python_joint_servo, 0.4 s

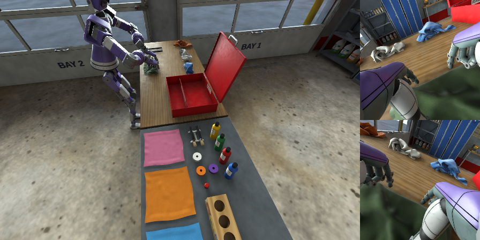R joints 68 45 -99 121 12 -65 101, 382 -66 880, 0 22 -98, 100 -1 0, 59, tips 15 -4 124, 15 97 125, 6 44 74, -10 40 66. L joints 59 41 -88 119 11 -68 93, 384 44 880, 0 -22 -98, -100 0 0, 59, tips 15 4 124, 15 -97 125, 6 -44 74, -10 -40 66. Torso joints 520. Base. Camera 408 -1524 1734, 10 64 -76, 98 -18 -2
right.servo_j([1.189, 0.782, -1.725, 2.104, 0.210, -1.128, 1.764])
right.gripper.move(0.059)
right.move_thumb(0.015, -0.004, 0.124)
right.move_index(0.015, 0.097, 0.125)
right.move_middle(0.006, 0.044, 0.074)
right.move_ring(-0.010, 0.040, 0.066)
left.servo_j([1.024, 0.721, -1.530, 2.079, 0.195, -1.188, 1.630])
left.gripper.move(0.059)
left.move_thumb(0.015, 0.004, 0.124)
left.move_index(0.015, -0.097, 0.125)
left.move_middle(0.006, -0.044, 0.074)
left.move_ring(-0.010, -0.040, 0.066)
torso.move(0.520)
base.move(0.000, 0.000, 0.000)

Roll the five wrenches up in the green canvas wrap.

right.servo_j([1.179, 0.778, -1.726, 2.092, 0.197, -1.120, 1.768])
right.move_middle(0.006, 0.043, 0.074)
left.servo_j([1.035, 0.719, -1.553, 2.069, 0.186, -1.176, 1.649])
left.move_thumb(0.015, 0.003, 0.124)
left.move_index(0.015, -0.096, 0.126)
left.move_middle(0.007, -0.044, 0.074)
